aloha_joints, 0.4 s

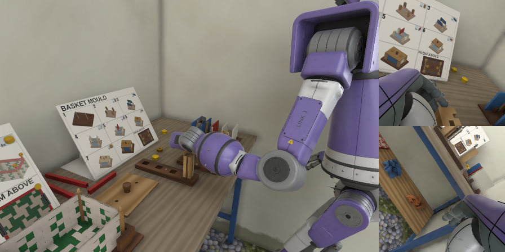R joints -54 19 -4 118 7 -1 -28, 96 -201 769, 31 -18 -93, 80 58 15, 96, tips 15 -12 123, 21 106 124, 4 106 125, -13 107 122. L joints 5 29 7 96 68 -39 23, 468 266 897, 33 -75 -57, -91 -41 2, 41, tips 14 -18 125, 24 -74 126, 6 -73 125, -10 -41 61. Torso joints 516. Base. Camera -193 823 1303, 71 -61 -36, -64 -77 4
[0.094, 0.498, 0.128, 1.682, 1.186, -0.685, 0.400, 0.42, 0.014, -0.018, 0.125, 0.024, -0.074, 0.126, 0.006, -0.073, 0.125, -0.010, -0.041, 0.061, -0.940, 0.323, -0.066, 2.061, 0.124, -0.015, -0.484, 1.00, 0.015, -0.012, 0.123, 0.021, 0.106, 0.124, 0.004, 0.106, 0.125, -0.013, 0.107, 0.122, 0.516, 0.000, 0.000, 0.000]

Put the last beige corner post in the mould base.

[0.062, 0.536, 0.171, 1.743, 1.197, -0.720, 0.445, 0.41, 0.015, -0.019, 0.124, 0.024, -0.074, 0.125, 0.006, -0.074, 0.125, -0.010, -0.040, 0.066, -0.941, 0.323, -0.067, 2.061, 0.124, -0.015, -0.484, 1.00, 0.015, -0.012, 0.123, 0.021, 0.106, 0.124, 0.004, 0.106, 0.125, -0.013, 0.107, 0.122, 0.516, 0.000, 0.000, 0.000]
